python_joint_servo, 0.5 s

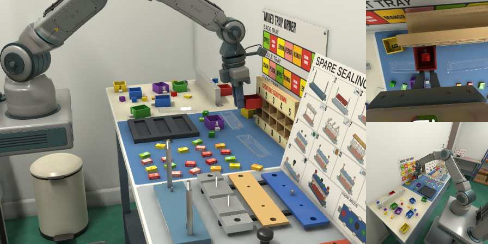R joints 30 47 24 81 -21 49 -2, 670 -152 84, 13 0 -99, 3 -100 0, 13. Torso joints 505. Base. Camera 205 -1472 558, 20 91 -36, 97 -22 -3
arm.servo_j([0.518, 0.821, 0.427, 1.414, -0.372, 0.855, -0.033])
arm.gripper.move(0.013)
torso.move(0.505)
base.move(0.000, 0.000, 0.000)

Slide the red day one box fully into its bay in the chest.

arm.servo_j([0.510, 0.837, 0.425, 1.381, -0.372, 0.871, -0.035])
arm.gripper.move(0.006)
